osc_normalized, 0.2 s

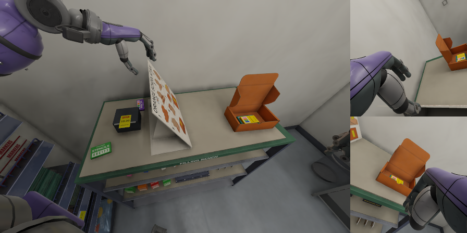R 416 -329 1088, 19 7 -98, 92 33 21, 0, tips 21 44 80, 17 48 125, 6 43 75, -10 40 66. L 458 261 1235, 33 -19 -93, -80 47 -38, 60, tips 15 -9 124, 21 -84 126, 4 -84 125, -13 -85 121. Base. Head 20 46. Camera 123 28 1392, 65 24 -72, 34 -94 0

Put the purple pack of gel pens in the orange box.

[0.000, 0.000, 0.000, 0.000, 0.000, 0.000, 1.00, 0.000, 0.000, 0.000, 0.000, 0.000, 0.000, 0.000, 0.000, 0.000, 0.000, 0.000, 0.000, 0.000, 0.000, 0.000, 0.000, 0.000, 0.000, -0.25, 0.000, 0.000, 0.000, 0.000, 0.000, 0.000, 0.000, 0.000, 0.000, 0.000, 0.000, 0.000, -0.023, 0.095, -0.027, 0.000, 0.000]
